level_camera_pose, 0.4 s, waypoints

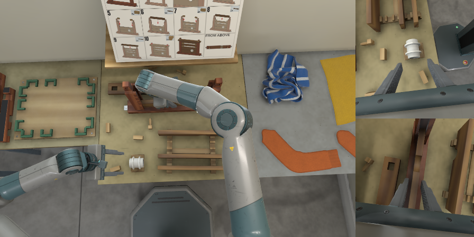R -19 1028 320, 34 94 1, 4 0 -100, 35. L -245 1023 42, 42 91 2, 3 0 -100, 71. Base. Camera 1110, 0 97 23, 100 0 0
R495757330534594501504500400035 L439756260542591502503500400071 B500500500

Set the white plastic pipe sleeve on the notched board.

R493747328534594504507502400035 L442763261
